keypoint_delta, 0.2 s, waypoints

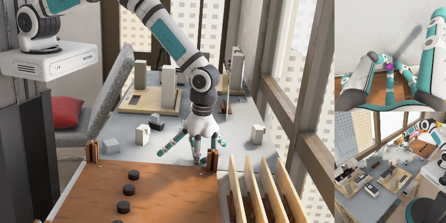R 114 511 904, 0 100 0, 37 0 -93, 16, tips 0 -16 146, 110 -36 132, 10 13 146, -9 13 147, -113 -37 129. Base. Camera 518, 1 37 93, 100 -4 0

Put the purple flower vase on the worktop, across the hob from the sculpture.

R500498500506500485494500515t500504498i498501502m497497499r502497498l505502504 B501500500
